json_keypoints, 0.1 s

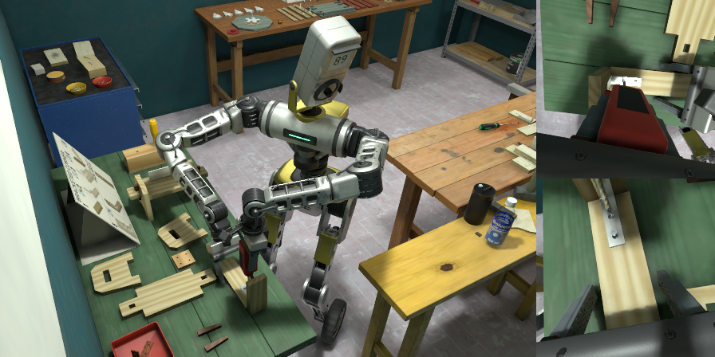R 467 -44 840, 29 47 -84, 85 -52 0, 78. L 516 37 999, 7 -6 -100, -63 -78 0, 42. Base. Camera 1267 474 1988, -70 -35 -63, -46 89 1
{"right": {"points": [432.2, -100.3, 940.0, 425.0, -18.9, 839.5, 508.2, -69.9, 839.6]}, "left": {"points": [507.6, 43.6, 1118.4, 496.5, 12.7, 998.9, 535.2, 61.0, 998.8]}, "base": [0.0, 0.0, 0.000]}

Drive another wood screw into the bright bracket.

{"left": {"points": [507.7, 43.8, 1115.8, 499.4, 16.5, 996.5, 531.9, 56.8, 996.2]}, "base": [0.2, 0.0, 0.000]}
